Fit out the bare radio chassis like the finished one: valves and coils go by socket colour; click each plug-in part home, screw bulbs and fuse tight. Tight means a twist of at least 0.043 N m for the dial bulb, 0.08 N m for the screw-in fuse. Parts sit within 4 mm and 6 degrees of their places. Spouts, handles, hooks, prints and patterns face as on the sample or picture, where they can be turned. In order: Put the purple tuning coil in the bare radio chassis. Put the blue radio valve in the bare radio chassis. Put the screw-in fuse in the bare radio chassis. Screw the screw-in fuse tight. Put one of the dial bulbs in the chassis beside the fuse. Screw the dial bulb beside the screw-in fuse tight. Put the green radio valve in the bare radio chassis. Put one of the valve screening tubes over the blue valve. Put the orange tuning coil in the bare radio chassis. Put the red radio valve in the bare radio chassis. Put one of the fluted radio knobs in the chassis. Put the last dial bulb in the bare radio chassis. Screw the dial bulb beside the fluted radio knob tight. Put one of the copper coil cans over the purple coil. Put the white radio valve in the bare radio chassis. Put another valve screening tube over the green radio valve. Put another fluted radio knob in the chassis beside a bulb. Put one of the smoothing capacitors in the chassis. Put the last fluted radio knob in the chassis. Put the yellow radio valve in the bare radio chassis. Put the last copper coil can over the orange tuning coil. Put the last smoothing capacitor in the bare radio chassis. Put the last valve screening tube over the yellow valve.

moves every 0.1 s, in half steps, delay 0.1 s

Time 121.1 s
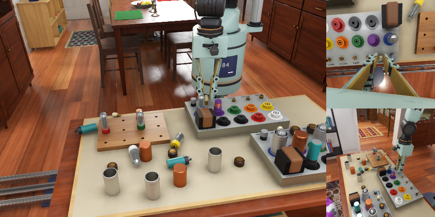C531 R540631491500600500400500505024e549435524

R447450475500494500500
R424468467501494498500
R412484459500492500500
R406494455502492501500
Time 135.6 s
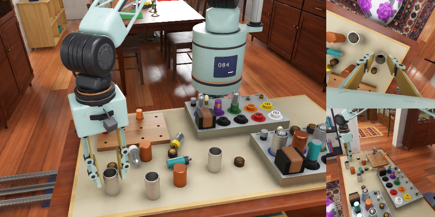C531 R462637390500600500408500460048e509502486

hold
hold
hold
hold
R503476502
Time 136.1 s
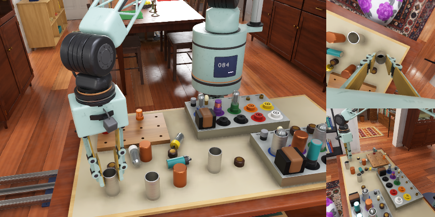C531 R462637390500600500408500460038e509502486

R508452507
R523432528
R540436547501502498500
R557442564
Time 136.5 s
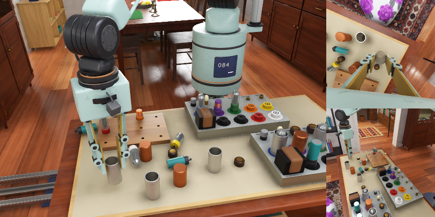C531 R465627394499600499408499460038e511493490

R565458574504502498500
R569470579504502498500
R569472579504502498500
R570472581507502497500
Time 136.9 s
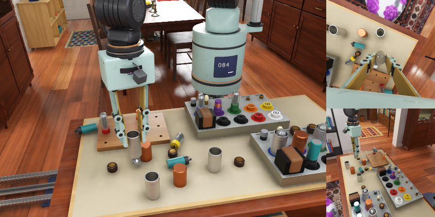C531 R479617410499600497408498462038e520469500

R570474581507502497500
R571472580
R569472579505502496500
R568474580507504497500
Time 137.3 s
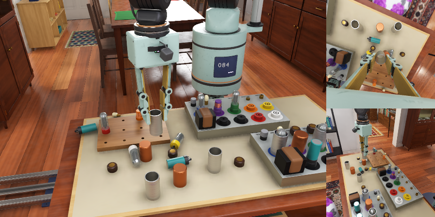C531 R495611428499600497407498463038e529452512

R568474580
R571474580505502496500
R571474580
R569474579504502498500
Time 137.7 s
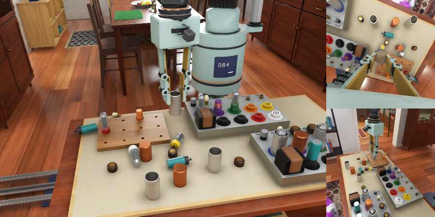C531 R510606446499600498406498465038e538438523

R569474579
R569472579507502497500
R566476577
R557492564505502496500
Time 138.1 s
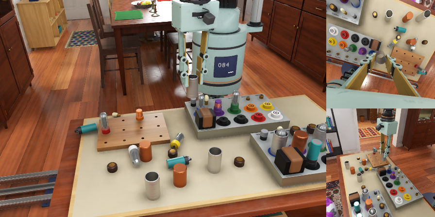C531 R525600463499600498406498467038e548426536

R543512549
R524526526
R508526507
R499516497
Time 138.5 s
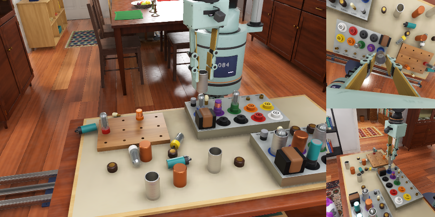C531 R533602473500600499405499467038e553422541

hold
hold
R500502500
hold
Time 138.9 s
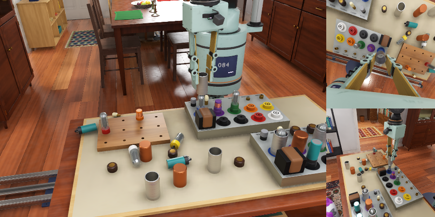C531 R533604472500600500405500468038e552424539

hold
hold
R500516500499502502500
R499534502
R498552499501500503500
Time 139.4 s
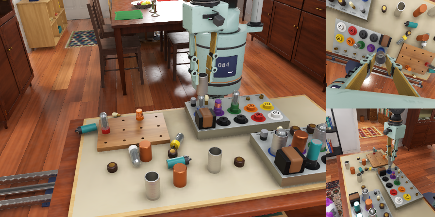C531 R533605473500600500405500468038e552424538

R498560499
R500562500499500502500
R499554502
R499542502
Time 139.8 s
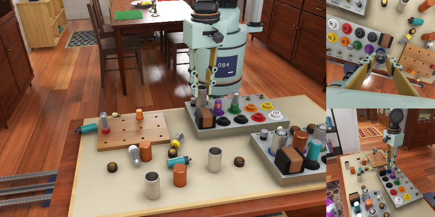C531 R533618472499600501405499468038e550431529

R500534500
R500526500
R500522500
hold
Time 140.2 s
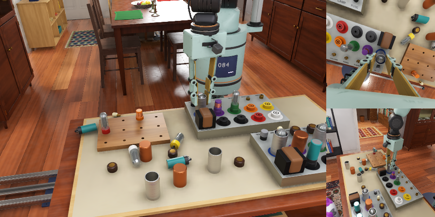C531 R533626473499600500405499468038e548435523

R500504500
hold
hold
R500504500500500500513
hold
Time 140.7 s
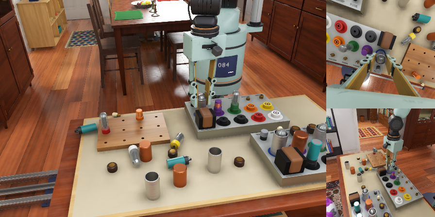C531 R533627473499600500405499468038e548436522

hold
hold
hold
hold
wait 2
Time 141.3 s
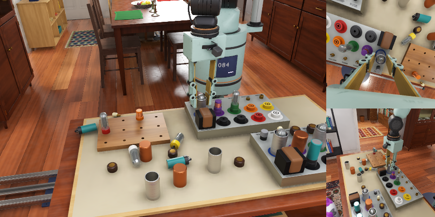C531 R533628473499600500405499468051e548437522

R500486500
R500464500
R490442501500496500489
R468430502500490500500
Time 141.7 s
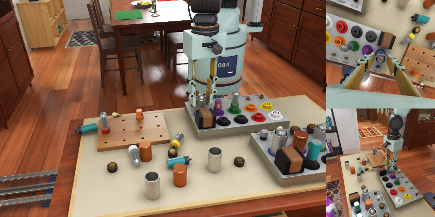C531 R533624473499600500405499468051e548434525

R440444504501488498500
R413478509501486498500
R395514507501484498500
R392528510502484501500
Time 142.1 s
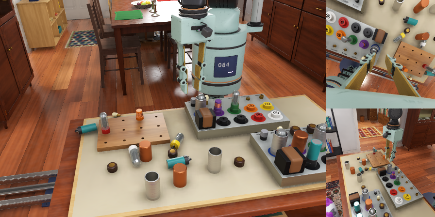C531 R521613474499600499408499460040e543429534

R393530511501484503500
R394530509501484503500
R393530511501484503500
R394530509501484503500
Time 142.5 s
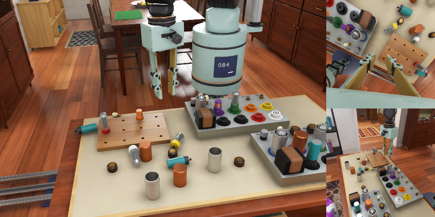C531 R497619475501600500414501449040e527435532

R407534507500486504500
R426542507500488504500
R455542506500490504500
R480536502
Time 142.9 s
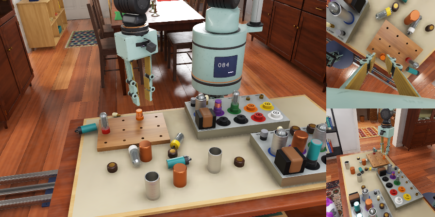C531 R477626477502600500420502440040e513443531

R497526501500498504500
hold
hold
hold
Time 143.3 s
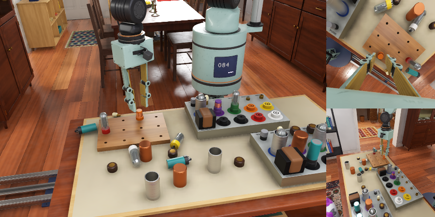C531 R475632477501600500422501437040e510447528

hold
hold
R500520500
R497538501
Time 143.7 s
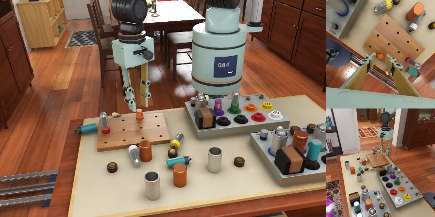C531 R475632477500600500422500437040e510446528

R497540501
R501528503
R500514500
hold
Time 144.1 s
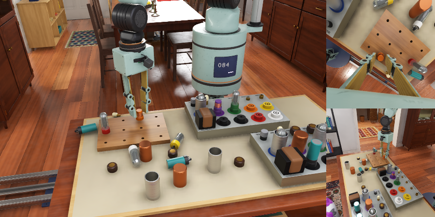C531 R475639478500600500422500437040e507451524

R500500500
R500500500498500499473
hold
R499500502500500500500
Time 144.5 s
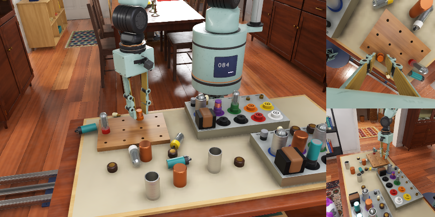C531 R474640477500600500422500437040e507452524

hold
R500500500
hold
hold
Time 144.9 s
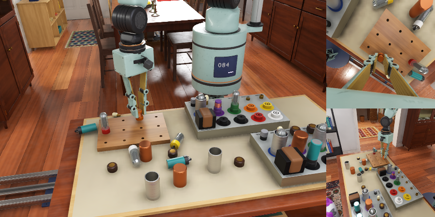C531 R474640478500600500422500437022e507452524

hold
R500480500
R503456499
R513432501500498500500
R525424501
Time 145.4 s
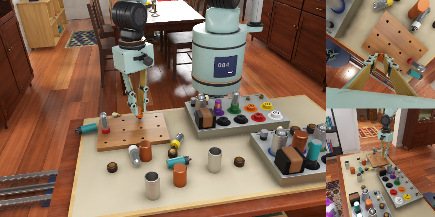C531 R475635478500600499422500437022e509448527

R550422502503496499500
R572432501501496498500
R586450500501496498500
R595464501501496498500
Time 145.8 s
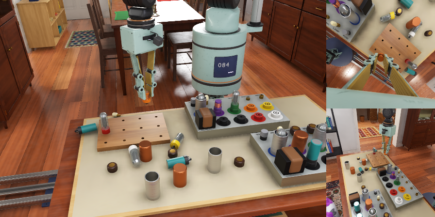C531 R485619478499600499424499436022e520436535

R602474500502496497500
R604480501502496497500
R604482501500496496500
R604482501500496496500
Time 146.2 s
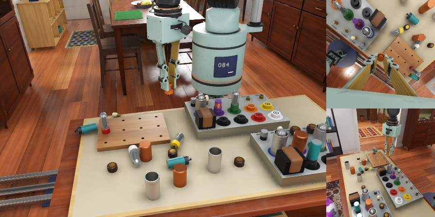C531 R506612478498600499425498433022e536429538

R604482501500494496500
R604484501
R604482501503496495500
R604482501501496494500
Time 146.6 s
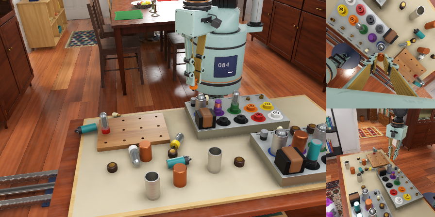C531 R529608479498600499428498431022e550424540

R604482501500496496500
R604482501500496496500
R606484502500496496500
R604490501500496496500
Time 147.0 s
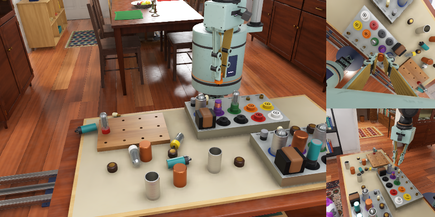C531 R552604479498600499430498429022e563420543

R604502501501496494500
R598522500501496494500
R579554500500496496500
R557576502500496496500
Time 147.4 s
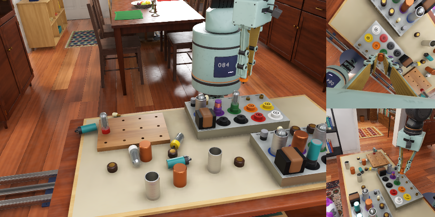C531 R574604480498600499432498427022e575419543

R531580500500496496500
R510570499
R500552500
R500534500
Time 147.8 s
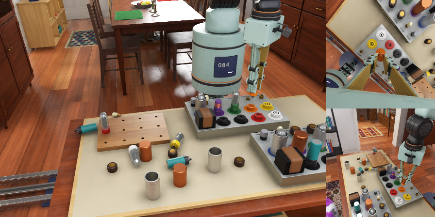C531 R582620480499600500434500425022e580428529

R499516502
hold
hold
hold
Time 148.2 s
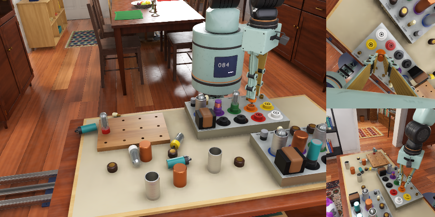C531 R582625480500600500434500425022e580431526

hold
R500508500500498500500
R499516502
R497520501
R499516502
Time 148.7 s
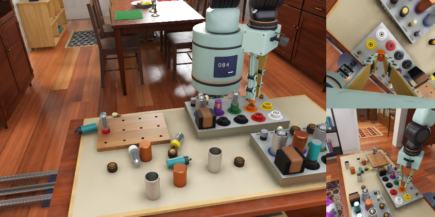C531 R581626480500600500434500425022e580432524

R500510500
R500502500498500499500
hold
hold
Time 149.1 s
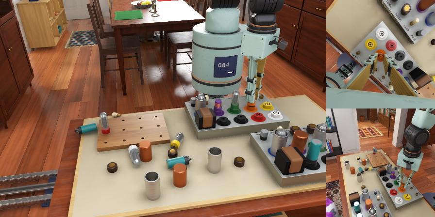C531 R581629480500600500434500425022e579433522

R501510498
R500518500
R500522500
R500522500500500500500
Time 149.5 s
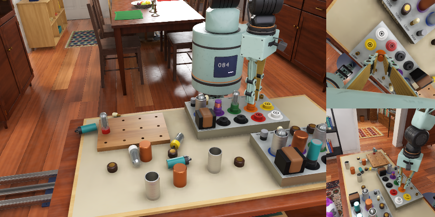C531 R581630480501600499434500425022e579434521

R500528500
R500534500
R500536500
hold
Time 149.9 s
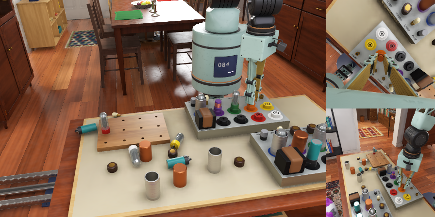C531 R581631480501600499434500424023e579435520

hold
hold
R500520500
R500510500
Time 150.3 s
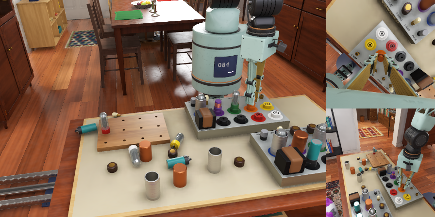C531 R581631480501600499435500424022e579435520

R500502500
R501496498
hold
R501494498
hold
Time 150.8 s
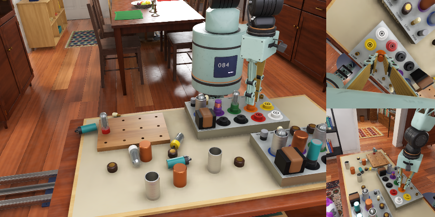C531 R581631480501600499434500424022e579435520

hold
R501494498500500500513
hold
hold
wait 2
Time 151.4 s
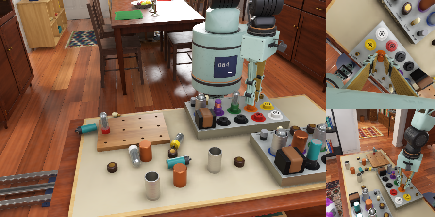C531 R582630480501600499434500424033e580435521

hold
R499492502
R499472502
R500450500
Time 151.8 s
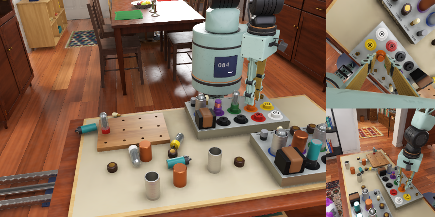C531 R582630480501600499434500424035e580434521

R500432500
R500430500
R500436500
R500452500
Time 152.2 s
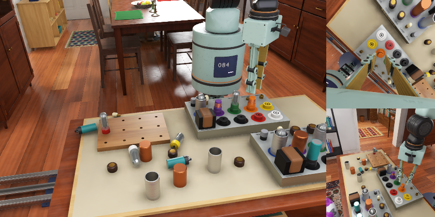C531 R582616480501600499434499425035e579425533

R499466502
R500480500
hold
hold
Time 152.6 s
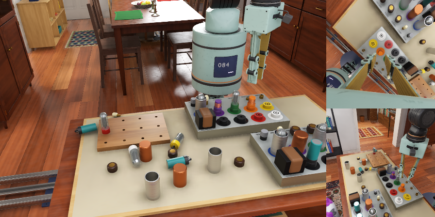C531 R581608480501600499434500424035e579421540

hold
hold
B500498500
B500493500
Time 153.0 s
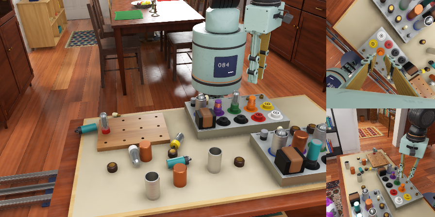C531 R582608480501600499434500424035e579421540

B500485500
B500477500
B500470500
B500463501
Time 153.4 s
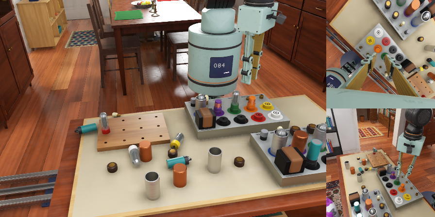C531 R574608479500600499434500424035e573421539

B500456501
B500451500
B500446500
B500442501
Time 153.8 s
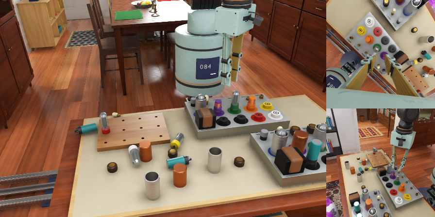C531 R555608476500600499435500424035e555421536

B500438501
B500436501
B500435501
B499434500
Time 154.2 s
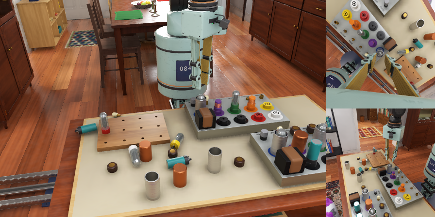C531 R528608472501600499435500424035e529421532

B499434500
B500435501
B500437501
B500440501
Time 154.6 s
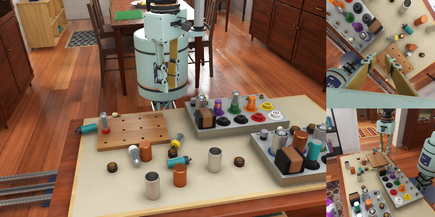C531 R500608467501600499435500424035e500421528

B500445500
B499449500
B499455500
B500461501
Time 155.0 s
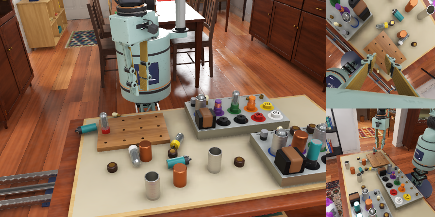C531 R476608464501600500435500424035e475421524

B500467501
B500474500
B500482500
B500491500
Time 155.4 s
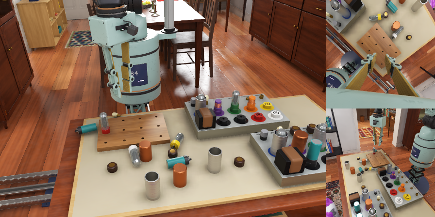C531 R463608462501600499435500424035e461421522

hold
hold
hold
hold
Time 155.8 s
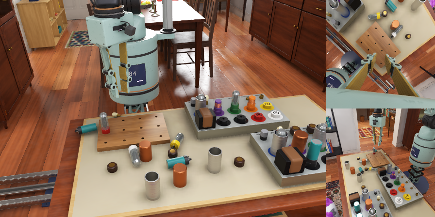C531 R462608461501600499435500424035e459421521

R500480500
R496464500500496500509
R473478495500486500500
R449510484500474500500
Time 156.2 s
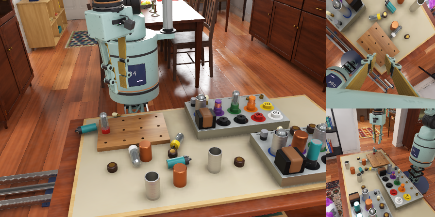C531 R461603461501600499437500422035e458419525

R437540481502470501500
R438556484502470501500
R453562486499472502500
R470558492499478502500
